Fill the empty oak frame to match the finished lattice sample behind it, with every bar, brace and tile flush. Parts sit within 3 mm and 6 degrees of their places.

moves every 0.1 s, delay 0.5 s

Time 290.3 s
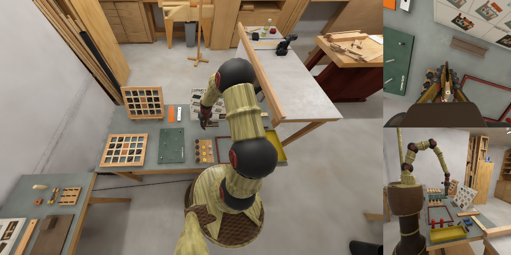C560 R519725377502600500592498540007e529565324

R442498487499495502500
R442498486499495501500
R441498487500495501500
R441498486500495501500
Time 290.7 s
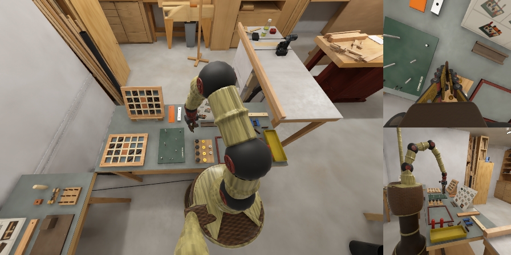C560 R495725372502600501588498547007e515566321

R441498487500494501500
R442499486500494501500
R442498487500494502500
R442498487500495502500
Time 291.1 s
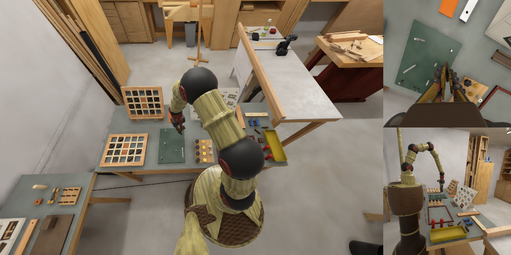C560 R472725367502600500585498553007e503568317

R441498487500495501500
R441500486500495501500
R442503486500495501500
R445512487500495501500
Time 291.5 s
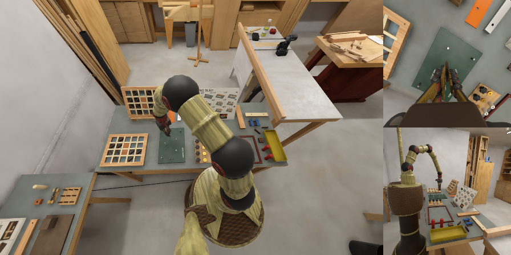C560 R446724361502600501580498560007e491571313

R447520488500495501500
R451526488500495501500
R454526489500496502500
R461523490500496502500
